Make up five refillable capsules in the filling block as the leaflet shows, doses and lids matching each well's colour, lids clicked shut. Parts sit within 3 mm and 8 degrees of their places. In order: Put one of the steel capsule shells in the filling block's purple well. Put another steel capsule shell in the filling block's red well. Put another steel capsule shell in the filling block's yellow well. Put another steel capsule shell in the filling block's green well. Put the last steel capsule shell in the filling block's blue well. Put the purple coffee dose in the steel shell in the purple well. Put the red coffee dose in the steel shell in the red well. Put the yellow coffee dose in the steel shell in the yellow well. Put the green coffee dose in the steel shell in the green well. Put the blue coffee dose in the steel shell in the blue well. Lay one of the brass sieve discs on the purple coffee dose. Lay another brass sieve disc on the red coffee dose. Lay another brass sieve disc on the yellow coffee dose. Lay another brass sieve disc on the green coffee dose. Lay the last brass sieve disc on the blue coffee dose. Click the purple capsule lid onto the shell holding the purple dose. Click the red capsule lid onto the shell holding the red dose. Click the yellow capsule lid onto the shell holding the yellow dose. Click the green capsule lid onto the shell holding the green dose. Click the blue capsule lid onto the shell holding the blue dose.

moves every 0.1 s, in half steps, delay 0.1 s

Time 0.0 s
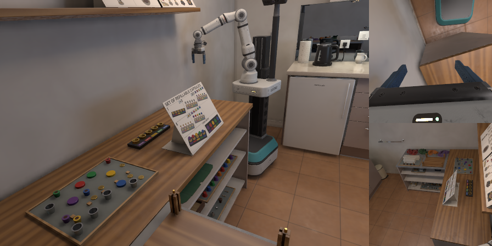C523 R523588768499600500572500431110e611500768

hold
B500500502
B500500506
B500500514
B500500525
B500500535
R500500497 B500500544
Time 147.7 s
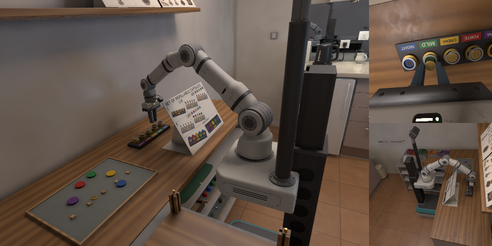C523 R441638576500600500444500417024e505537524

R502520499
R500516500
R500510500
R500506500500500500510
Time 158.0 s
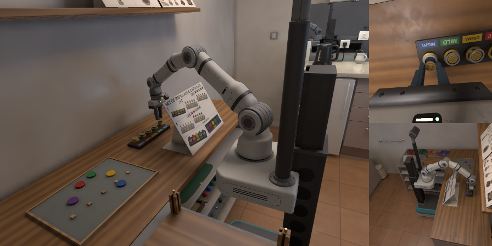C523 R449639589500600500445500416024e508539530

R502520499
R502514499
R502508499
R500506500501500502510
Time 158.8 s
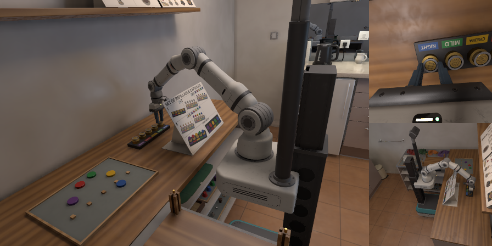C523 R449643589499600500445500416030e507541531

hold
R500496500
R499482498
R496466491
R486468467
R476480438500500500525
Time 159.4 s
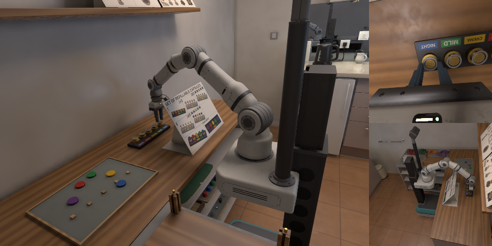C523 R449640588499600500445500416030e508539530

R465492412
R458496398501498502500
R454498391
R454500391501498502500
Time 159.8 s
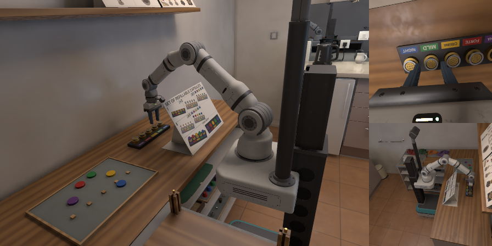C523 R443637576499600500445500416045e506534521

R454500391
R454498391501498502500
R454498391
R455500393500498504500
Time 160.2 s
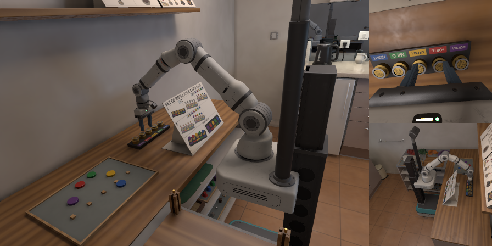C523 R433637551498600502446500416055e502530510

R455500393
R454498391
R454498391501500502500
R454500391501498502500
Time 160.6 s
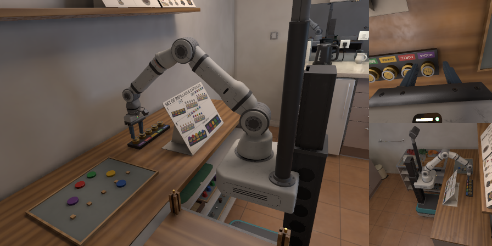C523 R424637529496600502447500415055e498528499

R455500393502498504500
R454500391
R454498391
R454498391501498502500
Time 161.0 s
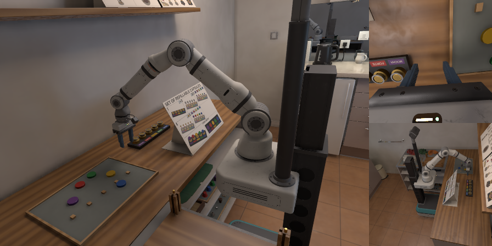C523 R414637508495600503448500415055e494529489

R455500393
R454500391501498502500
R452500392
R454500391500498504500
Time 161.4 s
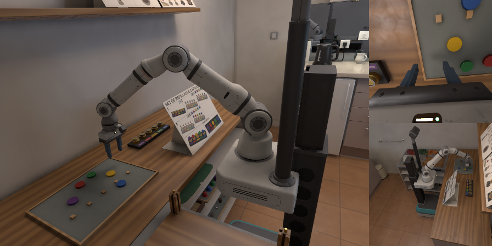C523 R406637488494600504448500414055e489533478

R455500393
R455498393502498504500
R452498392
R453500389501498502500
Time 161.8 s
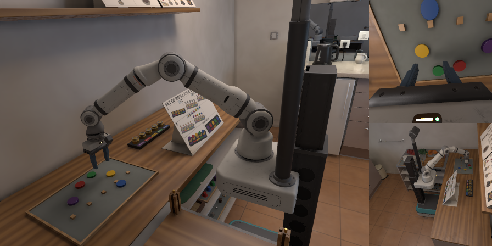C523 R396637464492600505449500414055e485539467

R454502391
R455504393500498504500
R456508399
R460512408
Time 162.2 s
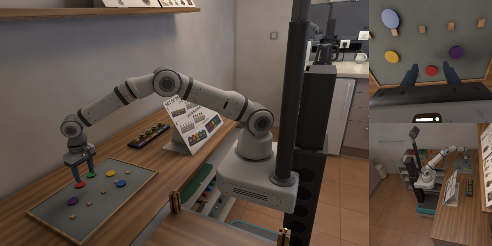C523 R387637442491599505450500413055e479550456

R470522432501500502500
R480526456
R492518479
hold
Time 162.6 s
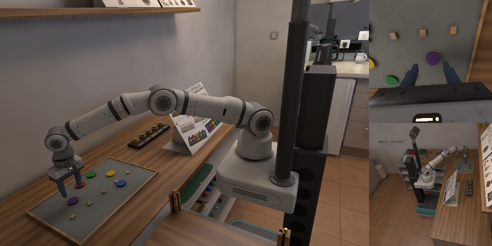C523 R381641428490599506450500413055e475564448

hold
hold
hold
R496520504
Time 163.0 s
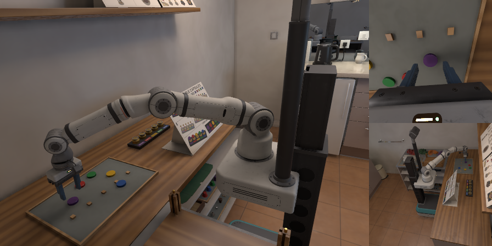C523 R380642427489599506450500413055e474565447

R492540506
R490550507
R493540504
R496528502
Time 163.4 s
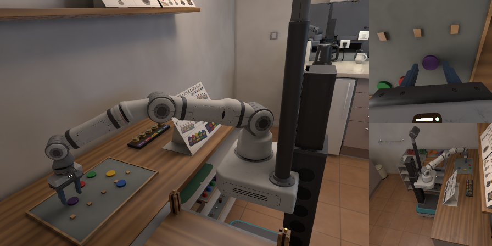C523 R379648428489599506450500413055e473569448

R498518501
R498510501
hold
hold
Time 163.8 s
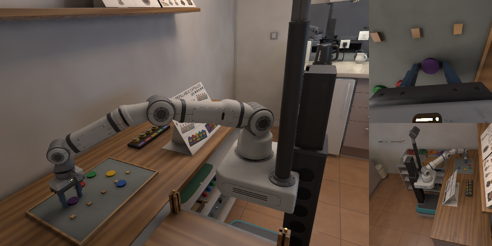C523 R378653428489599506450500413055e472572448

R502500499500498500475
hold
R500498500
hold
hold
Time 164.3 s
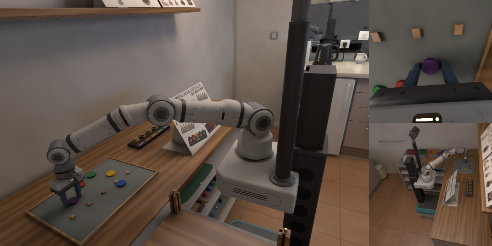C523 R378653428489599506451500413043e472572448

hold
R502496499
R502480499
R500458500
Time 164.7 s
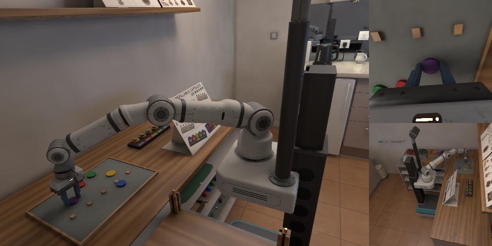C523 R378652428489599506451500413040e472572448

R502430508
R507414519
R518414545
R529430571
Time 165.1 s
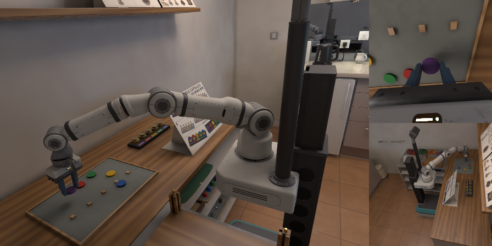C523 R379638430489599506451499413040e474565449

R535460597500502500500
R538482606
R541498609
R541498609
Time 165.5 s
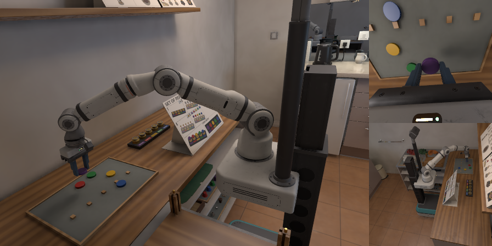C523 R386631449489599505451499413040e480548458

R541498609
R541498609
R541500609
R541500609
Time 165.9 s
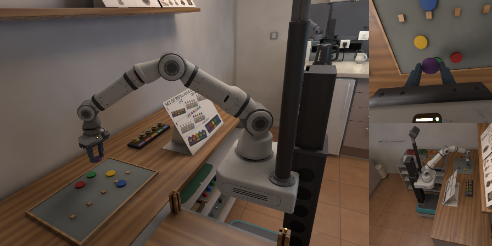C523 R394631471489599506451499413040e486537469

R540500610
R540500610
R541498609
R541498607
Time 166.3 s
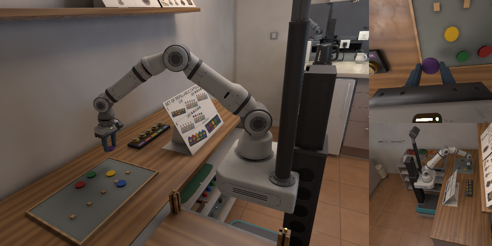C523 R402631493489599506451499413040e490532479

R541498607
R540500610
R540500610
R541502607500502500500
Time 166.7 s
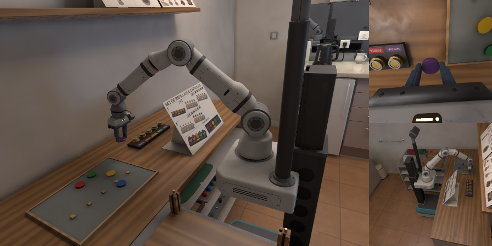C523 R410631515489599506451499413040e495529490

R540504601
R536510594
R527514571
R517518547
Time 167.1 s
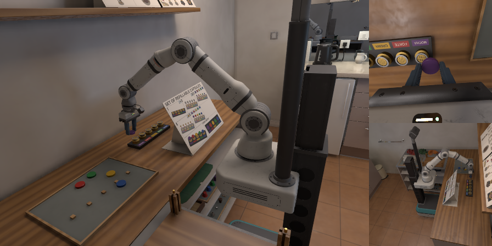C523 R418633535489599505450499413040e499528499

R508512521
R504506507
hold
hold
hold
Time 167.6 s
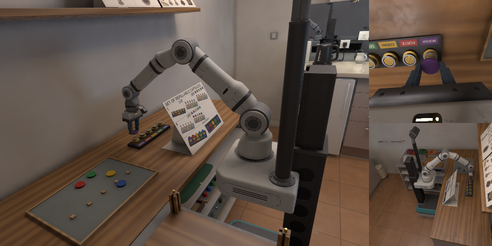C523 R419635539489599506450500413040e499529503

R499512498
R501526497
R501532497
R502528499
R500518500
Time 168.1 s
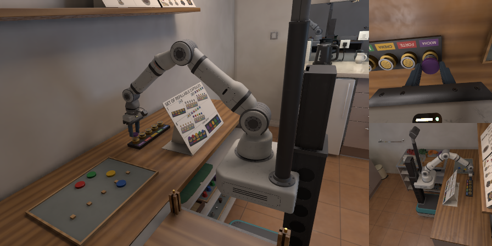C523 R419639539489599506450500413040e497531503

R500514500
R500512500
R500514500
R500518500
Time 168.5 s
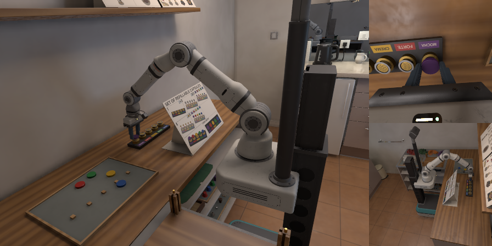C523 R419643539489599506450500413040e496532504

R500522500
R500526500
R500532500
R500532500
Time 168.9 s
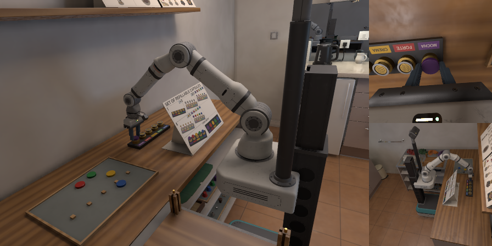C523 R419644539488599506450500413040e495533504

hold
hold
hold
R502512499
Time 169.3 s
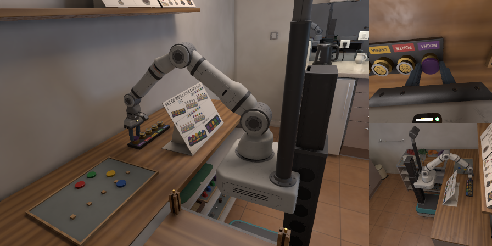C523 R419644539488599506450500413040e495534504

R502498499498500496510
R502496499499500498507
R502496499
R502496499500500500500
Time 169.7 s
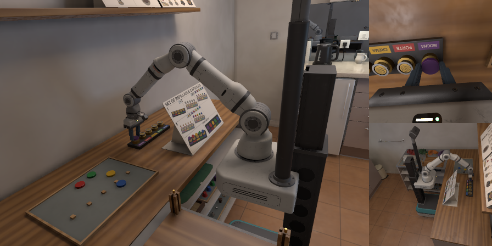C523 R419644539489599506450500413044e496533504

R500496500
R499480498
R496464493
R484464468500496500500
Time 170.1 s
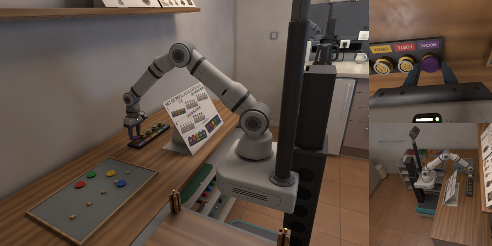C523 R419642538489599506450500413047e496532504

R469478437500492500508
R455490411500486500500
R451496397500482500500
R448498392500478500500
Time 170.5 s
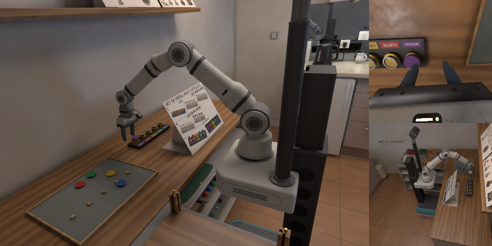C523 R413637525489599505456500410055e495531498

R445500391500478500500
R445500391500478500500
R445500391500480500500
R445498391500480500500
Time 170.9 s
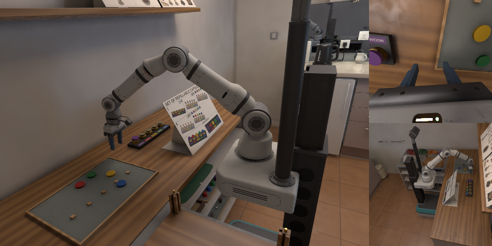C523 R402637504488599504470500405055e490534488

R447500390498480501500
R446500393498478501500
R446500393498478501500
R446500393500480500500
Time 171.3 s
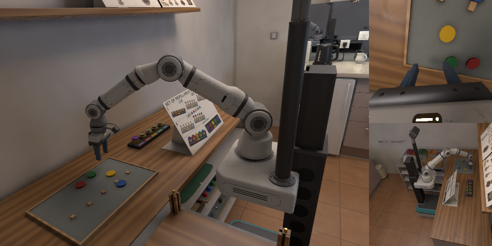C523 R391637482488599502484500401055e484540478

R448502392500480500500
R449508398500480500500
R453514407498480501500
R465522430498482501500
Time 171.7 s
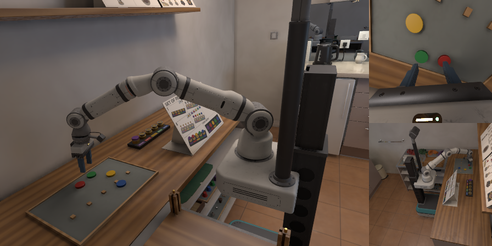C523 R381638461488599501498500400055e477551468

R479526454499486503500
R490518480
R496506493
R500500500500500500500
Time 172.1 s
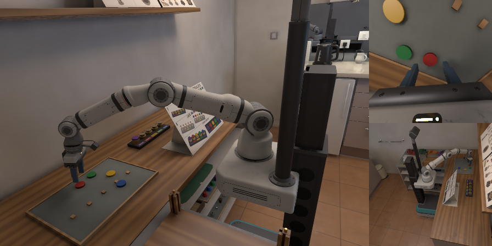C523 R377642453487599499506500400055e473560463

hold
hold
R496520502
R495540503
R492550502
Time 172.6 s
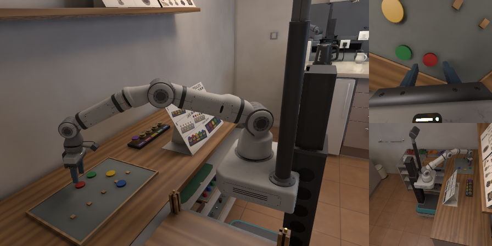C523 R376644453487599499506500400055e473561463

R494540501
R497528499
R500520500
hold
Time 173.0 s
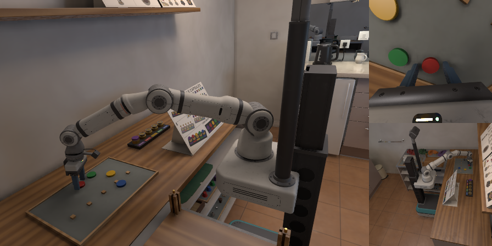C523 R375652453488599499506500400055e471566463

R500502500
hold
R500500500500500500475
hold
hold
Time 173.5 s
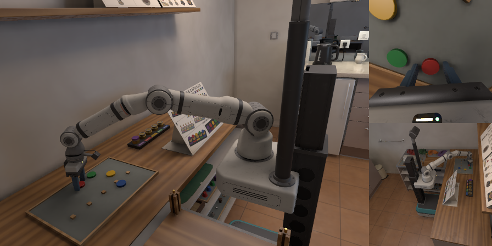C523 R375653453487599499506500400055e471567463

hold
hold
hold
R500488500
R500468500
